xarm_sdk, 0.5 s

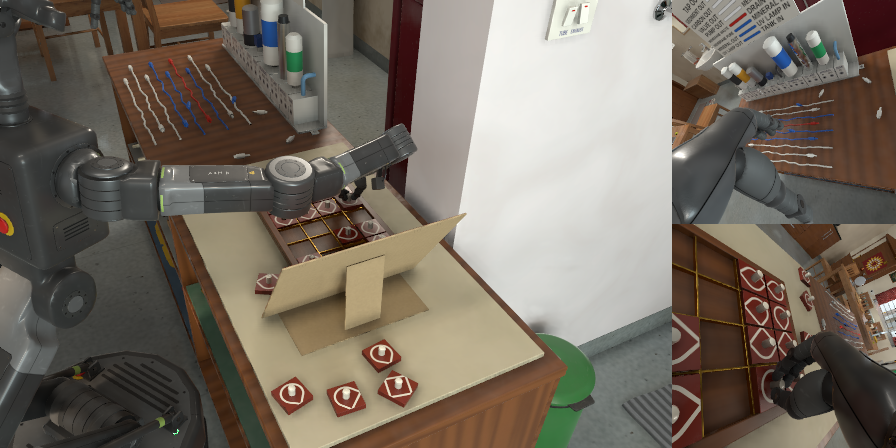R 562 -436 59, 25 13 -96, -27 96 6, 5, tips 15 36 124, 24 56 125, 7 56 125, -10 43 56, -22 42 51. L 467 185 414, 0 0 -100, -100 0 0, 96, tips 15 12 123, 21 -106 124, 4 -106 125, -13 -107 122, -28 -104 102. Base. Camera -520 -1043 926, 68 40 -61, 52 -86 1
right.set_servo_cartesian([561.7, -436.4, 58.6, 176.7, 16.0, -165.0])
right.set_gripper_position(47)
right.move_thumb(15.4, 35.9, 124.1)
right.move_index(23.7, 56.2, 125.1)
right.move_middle(6.5, 56.3, 125.0)
right.move_ring(-9.8, 42.6, 55.8)
right.move_little(-21.9, 41.9, 50.6)
left.set_servo_cartesian([466.9, 185.4, 414.2, 180.0, -0.1, -90.0])
left.set_gripper_position(850)
left.move_thumb(15.1, 12.0, 123.1)
left.move_index(21.1, -105.7, 124.2)
left.move_middle(4.0, -106.2, 125.3)
left.move_ring(-12.5, -106.9, 121.5)
left.move_little(-28.1, -104.4, 102.2)
base.move(0.0, 0.0, 0.0)

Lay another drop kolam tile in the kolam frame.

right.set_servo_cartesian([560.0, -436.3, 53.5, 176.7, 19.1, -165.0])
right.set_gripper_position(28)
right.move_thumb(15.7, 35.6, 123.1)
right.move_index(24.5, 55.8, 124.6)
right.move_middle(5.6, 55.5, 124.6)
right.move_ring(-10.7, 42.5, 56.0)
right.move_little(-21.2, 41.1, 51.1)
left.set_servo_cartesian([468.4, 184.8, 413.5, 179.9, -0.1, -90.0])
